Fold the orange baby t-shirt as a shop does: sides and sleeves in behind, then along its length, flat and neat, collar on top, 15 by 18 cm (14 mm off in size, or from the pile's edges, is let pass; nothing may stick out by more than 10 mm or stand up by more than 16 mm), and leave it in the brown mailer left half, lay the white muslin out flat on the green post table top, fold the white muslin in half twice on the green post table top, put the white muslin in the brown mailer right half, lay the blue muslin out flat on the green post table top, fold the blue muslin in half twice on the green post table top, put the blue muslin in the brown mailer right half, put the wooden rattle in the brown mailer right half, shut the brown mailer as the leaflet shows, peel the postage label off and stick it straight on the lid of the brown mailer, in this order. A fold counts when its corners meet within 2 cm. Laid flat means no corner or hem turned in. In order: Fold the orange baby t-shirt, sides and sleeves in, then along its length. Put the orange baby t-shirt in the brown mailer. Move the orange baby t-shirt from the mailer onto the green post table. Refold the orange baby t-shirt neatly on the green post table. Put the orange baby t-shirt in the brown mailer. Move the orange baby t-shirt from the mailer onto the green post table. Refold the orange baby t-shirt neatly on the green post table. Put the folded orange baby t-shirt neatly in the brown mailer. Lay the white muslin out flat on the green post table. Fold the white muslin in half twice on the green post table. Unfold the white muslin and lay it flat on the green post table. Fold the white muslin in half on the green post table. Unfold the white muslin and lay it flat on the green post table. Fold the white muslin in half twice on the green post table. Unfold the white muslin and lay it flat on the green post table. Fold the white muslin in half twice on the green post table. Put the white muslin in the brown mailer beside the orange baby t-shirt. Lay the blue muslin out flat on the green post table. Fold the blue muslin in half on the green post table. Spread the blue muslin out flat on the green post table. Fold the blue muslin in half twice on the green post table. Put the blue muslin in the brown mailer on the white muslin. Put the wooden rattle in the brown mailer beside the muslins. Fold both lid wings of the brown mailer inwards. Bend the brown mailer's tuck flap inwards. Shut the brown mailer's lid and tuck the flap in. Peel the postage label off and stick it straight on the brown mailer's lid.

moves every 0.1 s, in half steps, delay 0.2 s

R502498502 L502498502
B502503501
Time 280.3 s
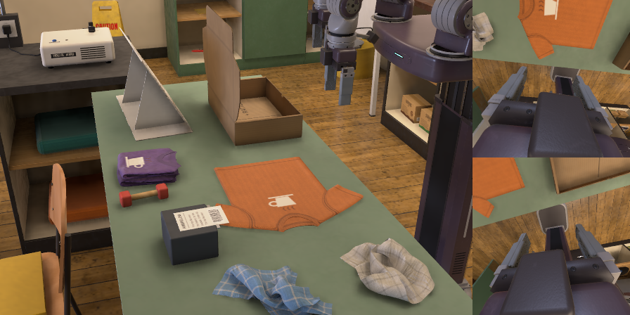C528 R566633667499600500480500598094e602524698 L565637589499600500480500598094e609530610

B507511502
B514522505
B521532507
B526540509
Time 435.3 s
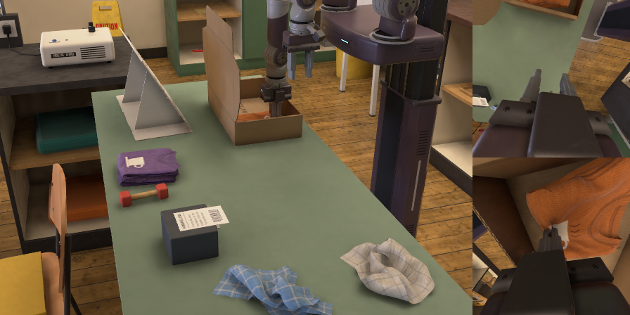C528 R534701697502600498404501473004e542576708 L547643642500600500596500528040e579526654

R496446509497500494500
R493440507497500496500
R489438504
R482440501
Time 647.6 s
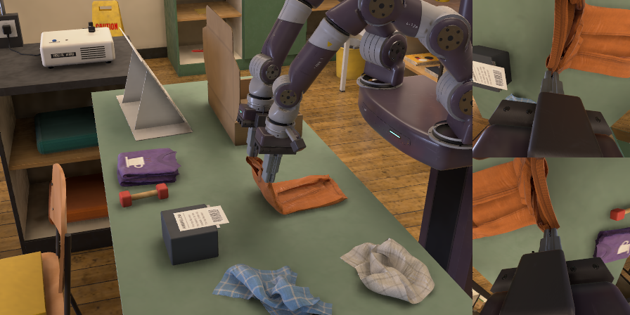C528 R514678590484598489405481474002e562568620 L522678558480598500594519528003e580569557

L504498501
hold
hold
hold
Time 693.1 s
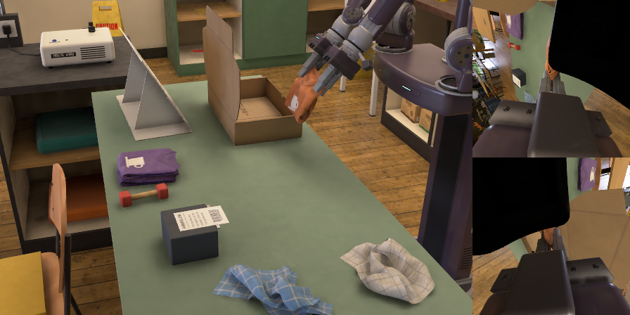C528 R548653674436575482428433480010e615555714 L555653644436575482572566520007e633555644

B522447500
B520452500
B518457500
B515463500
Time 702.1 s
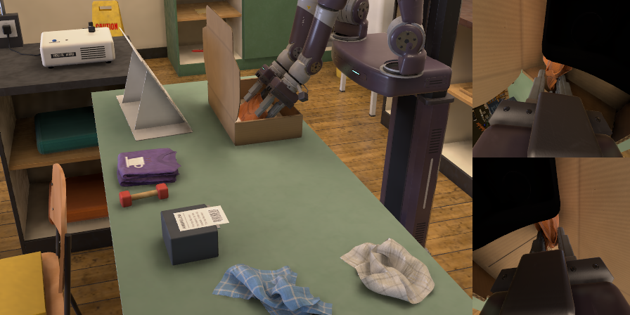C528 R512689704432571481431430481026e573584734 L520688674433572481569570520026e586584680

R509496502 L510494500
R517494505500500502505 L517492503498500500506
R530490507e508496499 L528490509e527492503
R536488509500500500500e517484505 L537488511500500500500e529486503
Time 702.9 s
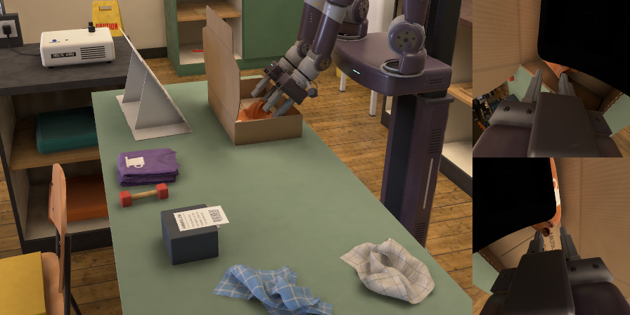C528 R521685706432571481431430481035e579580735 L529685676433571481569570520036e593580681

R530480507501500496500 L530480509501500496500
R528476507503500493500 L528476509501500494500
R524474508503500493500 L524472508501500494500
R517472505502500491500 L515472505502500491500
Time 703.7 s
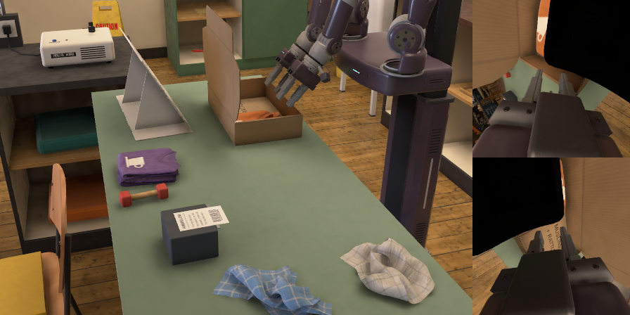C528 R531676709440579483424438479035e585567740 L539675679441579483576561521036e601566680

R500484500504500487500 L498482500502500489500
R500488500 L498488500503500493500
hold
hold
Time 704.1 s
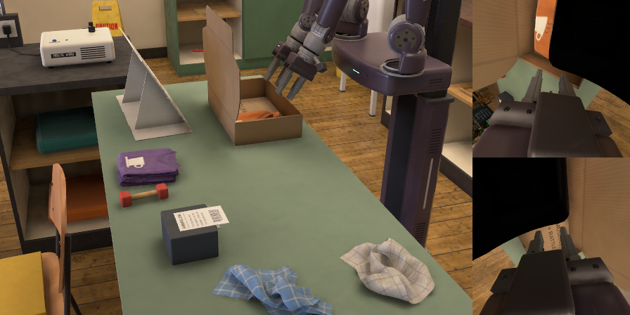C528 R531672708449585486418447477035e583561740 L538671679449585485582553523036e598561679

hold
hold
R498500500500500498500 L500500500502496500503
R496500501501500496495 L498500498506490499505
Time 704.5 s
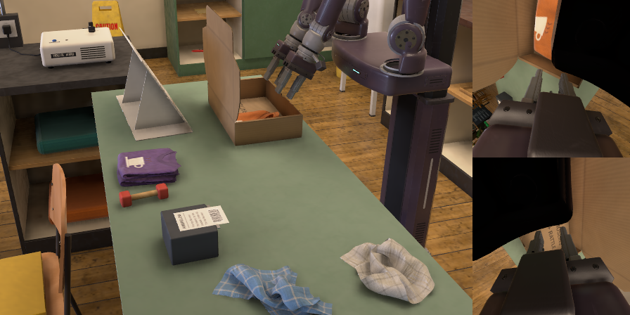C528 R531671708449585486418447477035e583561740 L538671679450585485582552524036e598561679

R494500503501500494500 L495500495509484496500
R492500501501500494493 L493502493511480496504
R488500502503500493500 L493502493511476496500
R488502502502500491496 L493502493514474497504
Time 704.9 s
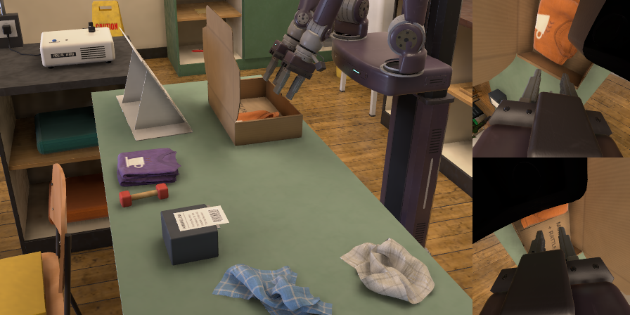C528 R529672709452587486416450477027e580560739 L537671678454587486580548536045e596560679

R488502502502500491500 L493502493514474497500
R489500504502500491495 L491500494513474495504
R489500504503500493500 L493502493513474495500
R488502502503500493496 L493502495513474495504
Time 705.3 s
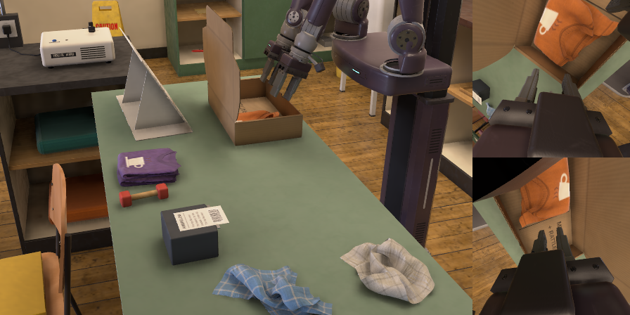C528 R526672709459590488413457476018e575559737 L535672676459590486572541556053e591559678

R488500502502500491500 L491502496513474495500
R490500502502500491496 L491502496514472497503
R488502502503500493500 L491502498516472497500
R490502502503500493500 L492502500514474497500
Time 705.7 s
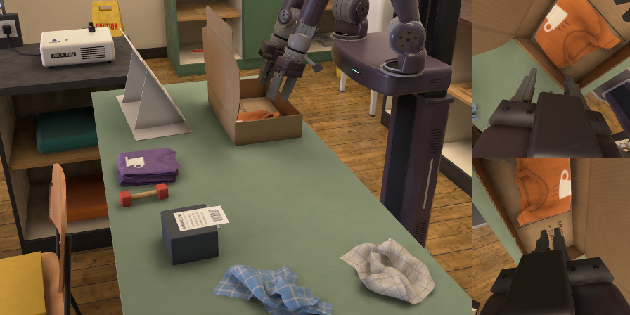C528 R523673710464593490411463475009e569557735 L533673675465593488559531574060e585559677

R490502502501502494500 L492502500512474498500
R488504502501500494500 L491502498510472498503
R488504502501500494500 L489504498508470499500
R488504500501500494503 L490506500508472500500
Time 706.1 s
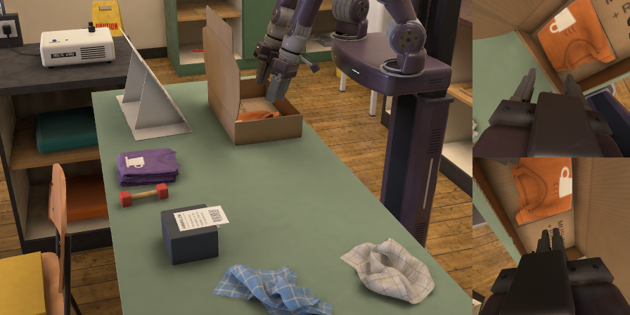C528 R520674710469595491409468475009e564558734 L530674674470595491542522588063e581559677

R488504500501500496503 L490506502508472500500
R490506500501500496495 L492508501508470500503
R490508500503500493500 L490508502510472500500
R490510500503500493500 L490508502510472498500
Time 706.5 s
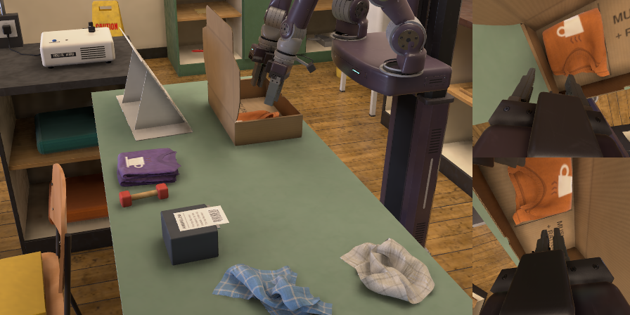C528 R517676710473596492407472475004e561560734 L528676674472596490521516596066e578561677

R490510500501500496500 L490508502508472499500
R490508502501500496495 L492510501508472500500
R490508502501500494500 L492510501508470500500
R490508502501500494500 L492508501508470500504
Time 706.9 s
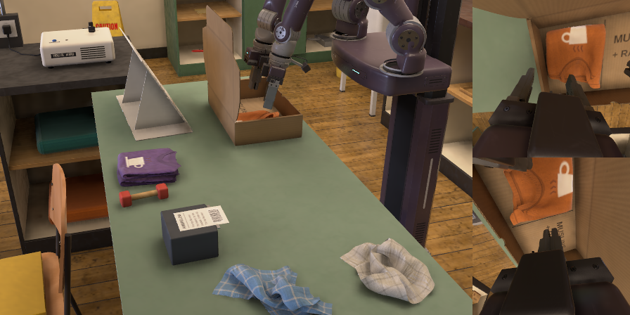C528 R515678710478597494406477474000e558562733 L525678675475596491499509600066e575563677

R490508500501500496500 L492508501508474500500
R492508500501500496500 L492506501508478500500
R494504499 L494504501506482499500
R496502501500500498500 L498502500504486499500
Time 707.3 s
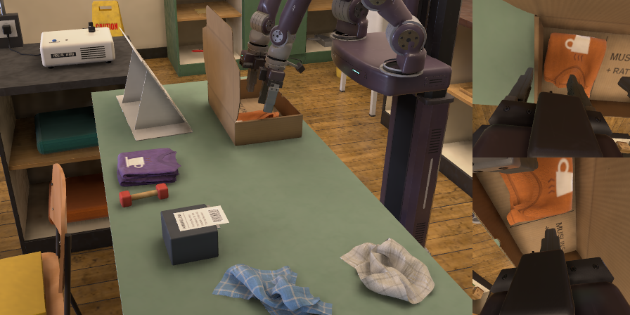C528 R512680710482598495405482474000e555565733 L523680675477597493479502598070e572565676

L500500502
hold
hold
hold
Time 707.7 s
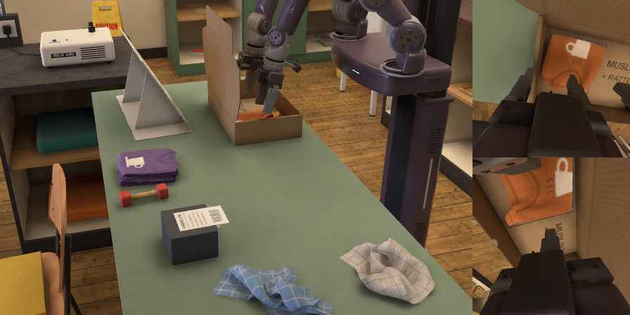C528 R511681710483598495405483474000e554566733 L522681675478597493473501596070e571566676

L502498500500506500500
R504500499500500498510 L504500501500512498497
R506500499500500498507 L506500501500518498500
R508500500500500498500 L506500501497522496500
R508500500500500498503 L508500500497526496500
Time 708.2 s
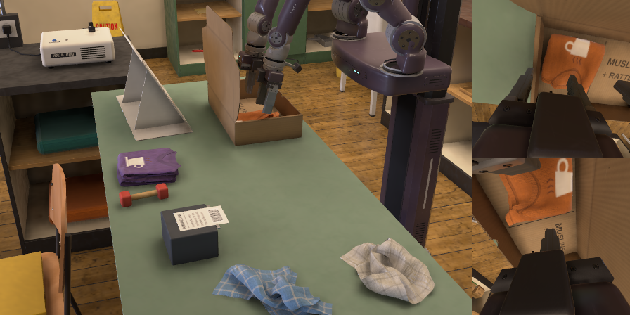C528 R512681710484599495405483474010e554566733 L523681675478597494479501598067e571566676

R508500500500500498506 L509500502497528496496
R508500499500500498500 L507500503497530496500
R508500499499500496503 L507500503497530494500
R508502500 L509498502497530494500
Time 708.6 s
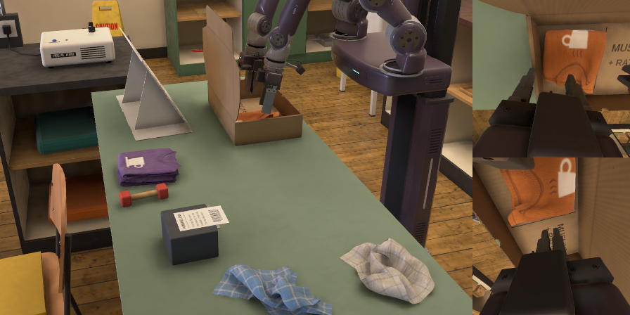C528 R513681710486599495405485474010e554566733 L524681676480598497499503600063e571566675

R508502500500500498503 L509498502497530496496
R508500500499498496500 L508500500497528496500
R508500500499498496503 L508500500497528496500
R508500499 L507500503497530494500
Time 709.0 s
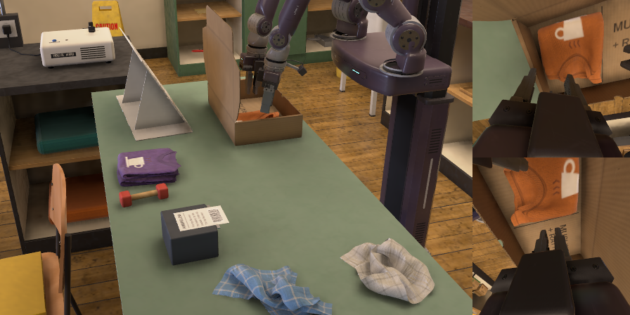C528 R514682710488599494404487474016e553566733 L525681676483598499523505597059e571566675

R508500499500500498504 L507500503497530494496
R508500500499500496500 L508500500497530496500
R508500500499500496503 L508498500497530496500
R508500500 L509498502497528496500
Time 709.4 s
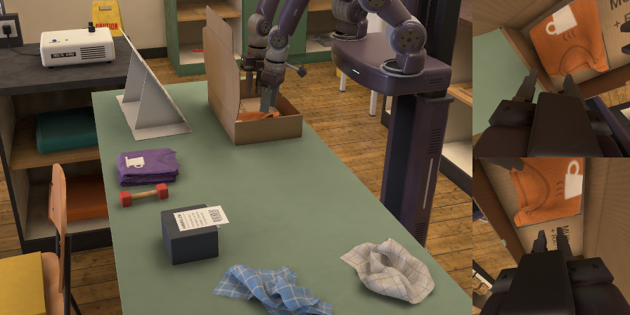C528 R516682710490599494404489473023e553566732 L527682676486599500545506589055e571566675

R510502500498500498503 L509500502497528496496
R510502500497500496500 L508500500497530494500
R510502498499500496503 L508500500497530494500
R510504498 L508502500497530496500
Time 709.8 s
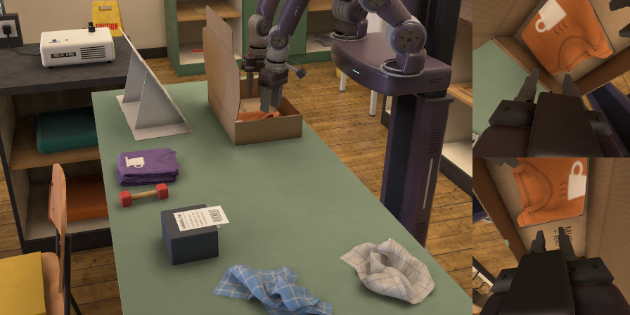C528 R517683710493599493404491473029e553567733 L528682676490599500564507576051e571566675

R512504498500500498503 L511502502497530496495
R514504499499500496500 L511500502497528496500
R514504499499500496503 L511500502497528496500
R514504497 L511502502497530494500
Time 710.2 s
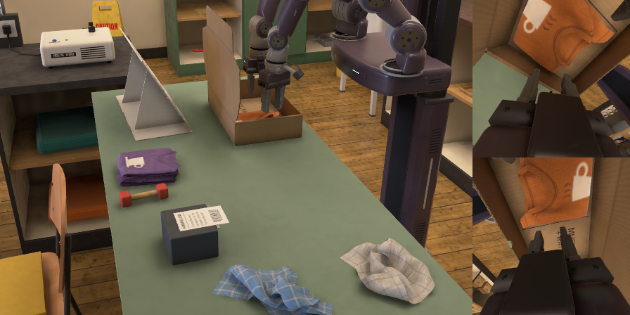C528 R519684709495600492404493473035e553567732 L530683677493600500580506559046e570567675

R515508495500500498504 L511506502497530494500
R521520490499500494500 L513524502499526494500
R526534485499500492500 L514542501501522494500
R523536483499500494500 L513546502501518494500
